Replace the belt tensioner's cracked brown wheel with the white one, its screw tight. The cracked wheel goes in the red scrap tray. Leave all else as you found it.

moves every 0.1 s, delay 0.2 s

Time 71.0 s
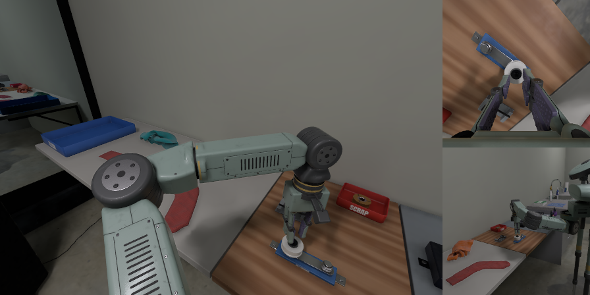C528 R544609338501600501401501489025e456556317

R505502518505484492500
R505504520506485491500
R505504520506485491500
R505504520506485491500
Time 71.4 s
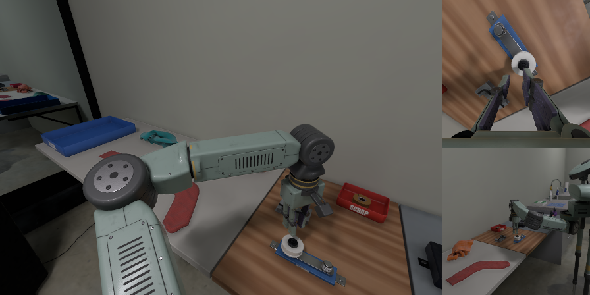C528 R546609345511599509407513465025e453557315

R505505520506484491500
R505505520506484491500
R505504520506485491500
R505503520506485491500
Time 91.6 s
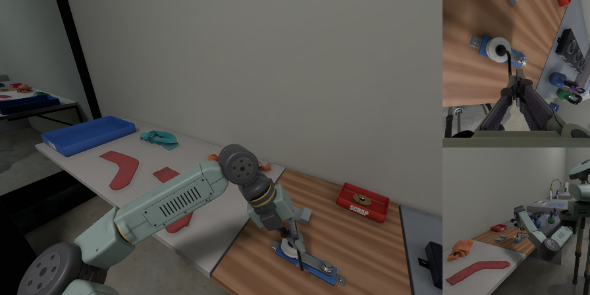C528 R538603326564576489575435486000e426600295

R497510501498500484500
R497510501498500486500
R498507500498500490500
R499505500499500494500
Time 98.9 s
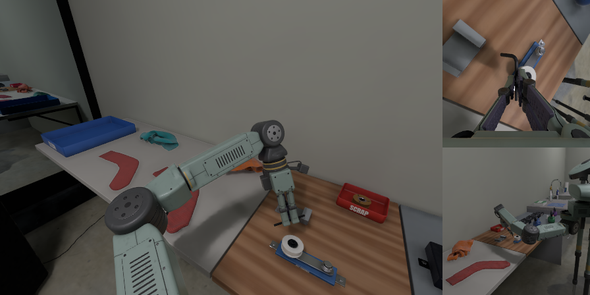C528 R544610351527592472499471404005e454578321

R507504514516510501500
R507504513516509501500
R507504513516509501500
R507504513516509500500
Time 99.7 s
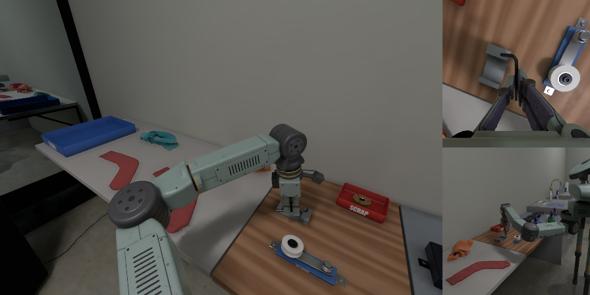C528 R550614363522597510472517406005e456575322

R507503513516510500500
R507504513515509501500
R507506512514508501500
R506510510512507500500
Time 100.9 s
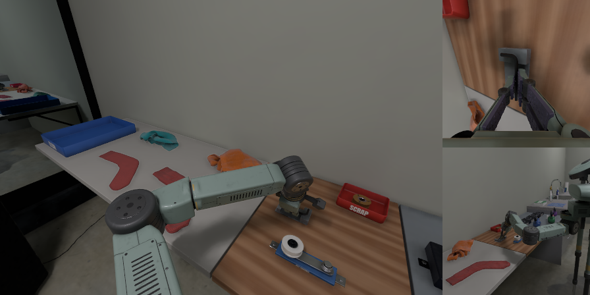C528 R555624372527587542451550429005e453580321

hold
hold
hold
R498493497
R495484492500500500540
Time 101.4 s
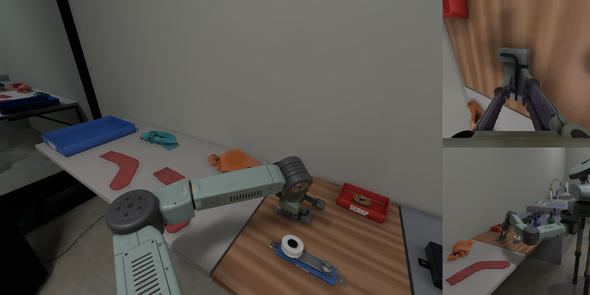C528 R555625372527587542451550429016e453580321

R492474488500500500540
R490467485500500500540
R491461486499500500540
R492456488499500500540e496482494
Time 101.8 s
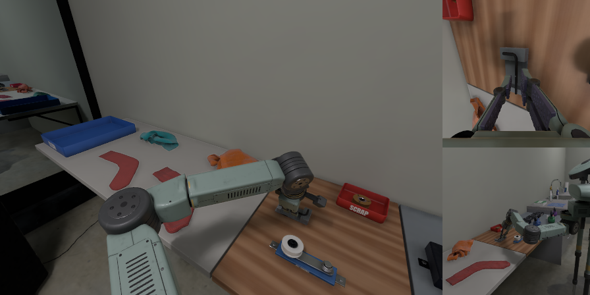C528 R553616369527587542451550429023e450575318

R494455489500500500540
R495458491500500500540
R495463493500500500540
R496473495500500500540
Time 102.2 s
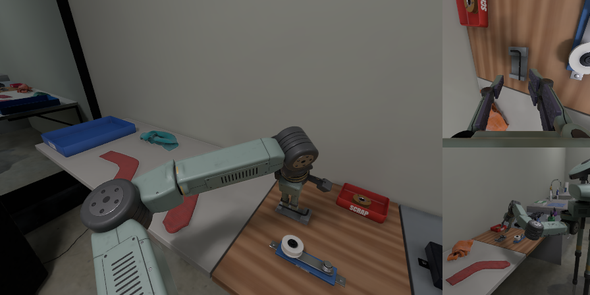C528 R549597363527587542451550429058e448566315

R498482497500500500540
R499490498500500500540
R500495499
hold
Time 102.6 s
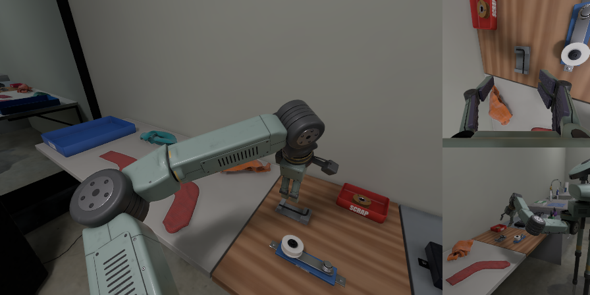C528 R548587361527587542451550429093e448562314

hold
hold
hold
hold
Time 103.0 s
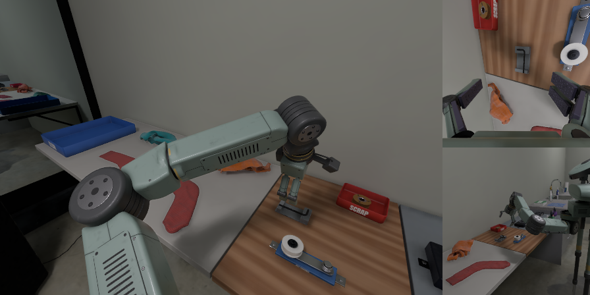C528 R548586361527587542451550429120e448562314

hold
hold
hold
hold
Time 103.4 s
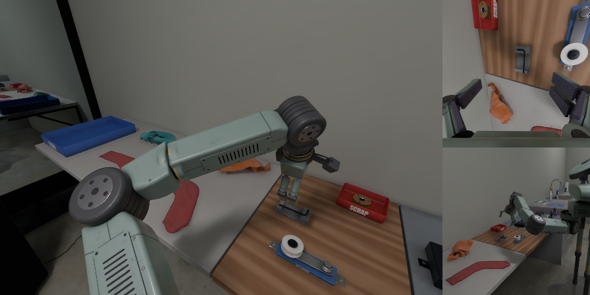C528 R548586361527587542451550429120e448562314

hold
hold
hold
hold
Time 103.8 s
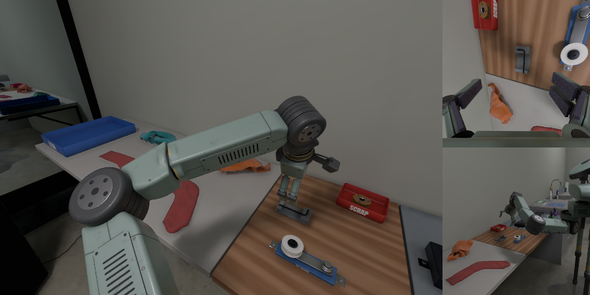C528 R548586361527587542451550429120e448562314

done
